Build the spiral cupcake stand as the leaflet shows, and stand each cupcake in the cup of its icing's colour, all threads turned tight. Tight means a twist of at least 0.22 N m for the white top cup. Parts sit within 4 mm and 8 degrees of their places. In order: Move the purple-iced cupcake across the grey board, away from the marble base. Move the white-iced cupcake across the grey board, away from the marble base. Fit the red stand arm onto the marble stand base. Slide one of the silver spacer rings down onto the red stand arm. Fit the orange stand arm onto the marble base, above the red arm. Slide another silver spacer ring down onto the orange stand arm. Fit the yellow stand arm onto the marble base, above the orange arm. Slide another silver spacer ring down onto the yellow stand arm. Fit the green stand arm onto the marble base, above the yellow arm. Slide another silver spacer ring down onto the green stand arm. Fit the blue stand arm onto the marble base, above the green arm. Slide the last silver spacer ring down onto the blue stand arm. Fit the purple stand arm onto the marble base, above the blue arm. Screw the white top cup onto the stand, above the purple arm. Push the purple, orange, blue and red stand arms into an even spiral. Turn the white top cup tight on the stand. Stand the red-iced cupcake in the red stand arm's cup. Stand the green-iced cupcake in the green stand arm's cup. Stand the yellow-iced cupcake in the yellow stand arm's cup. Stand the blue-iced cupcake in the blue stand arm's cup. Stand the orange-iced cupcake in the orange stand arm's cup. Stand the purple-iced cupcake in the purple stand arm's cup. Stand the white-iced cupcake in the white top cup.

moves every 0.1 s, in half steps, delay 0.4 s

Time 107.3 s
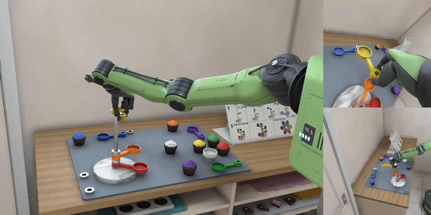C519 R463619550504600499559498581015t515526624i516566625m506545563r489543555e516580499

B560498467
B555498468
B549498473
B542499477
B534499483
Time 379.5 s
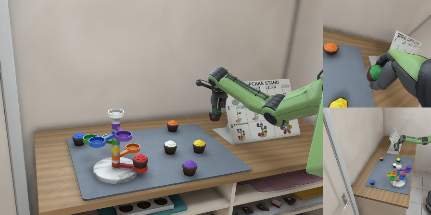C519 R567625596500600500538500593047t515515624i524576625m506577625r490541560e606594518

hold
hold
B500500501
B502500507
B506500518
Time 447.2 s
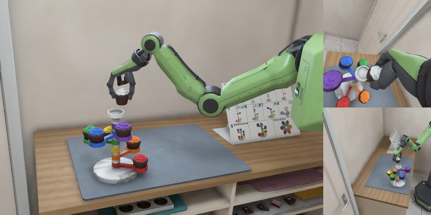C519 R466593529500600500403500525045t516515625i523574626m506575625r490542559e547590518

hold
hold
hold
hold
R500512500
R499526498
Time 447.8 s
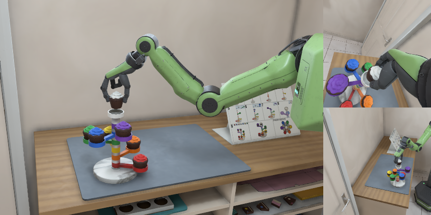C519 R464594526500600500402500521045t516515625i523574626m506575625r490542559e546589515

R499530498
R500524500
R500516500
R500512500
hold
R500502500
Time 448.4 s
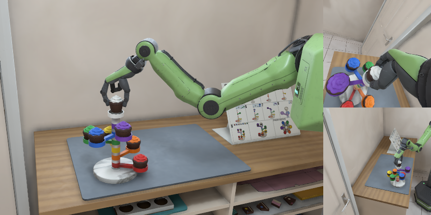C519 R464599526500600500402500521044t516515625i523574626m506575625r490542559e548592515

hold
hold
R500500500t500503500i500498500m500499500
Rt500499500i500500501m500499500
Rt500498500i500502500m500502500
Rt500497500i500503500m500503500
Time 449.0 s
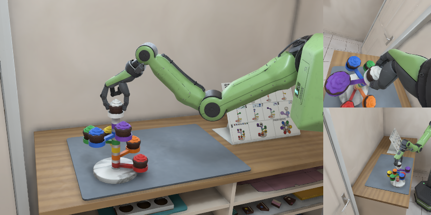C519 R464602526500600500402500521044t516515625i523574626m506575625r490542559e548593515

Rt500496500i500504499m500505500
Rt500493500i500511499m500508500r500499502
Rt500488500i500516499m500514500r500499504
Rt500491500r500499505
Ri500507500r500499505
Rt500499500
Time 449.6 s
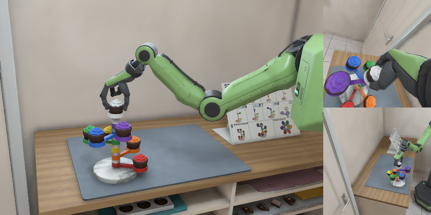C519 R464602526500600500402500521052t515511625i523578626m506579626r490542559e548593515

R498488492500498500500
R495468480499496503500i500499500r500500501
R490444465499492503500
R484426450498488501500
R475420441500484500500
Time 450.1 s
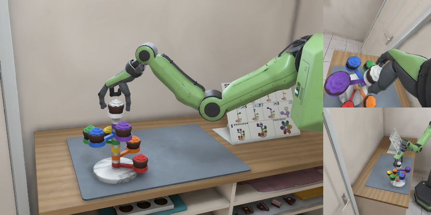C519 R464601526500600500402500521076t515501625i523592626m506592626r490540565e548593515

R467422434501480497500
R470430439501480497500
R480444452502484499500
R490464469
R496484486500496500500
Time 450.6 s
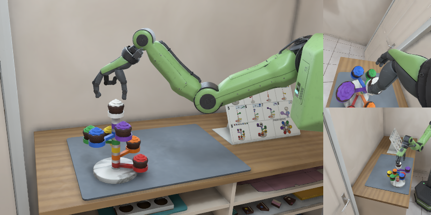C519 R459584514499600499400499509075t515501625i523591626m506592626r490540566e539579508

hold
hold
hold
hold
hold
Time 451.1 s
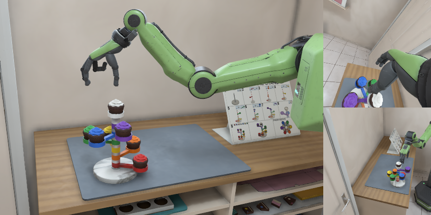C519 R455574505501600500400501499075t515502625i523591626m506592626r490540566e536570505

hold
hold
hold
hold
hold
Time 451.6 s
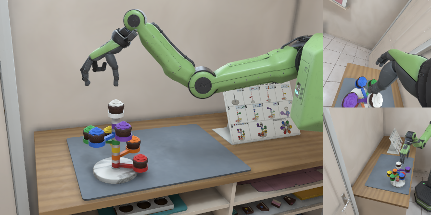C519 R455574505500600500400500499075t515502625i523591626m506592626r490540566e536570505

hold
hold
hold
hold
hold
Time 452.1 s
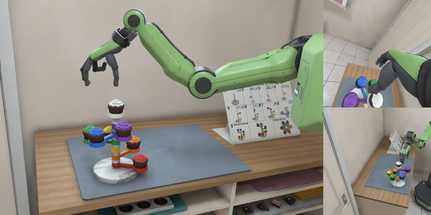C519 R455574505500600500400500499075t515502625i523591626m506592626r490540566e536570505

done
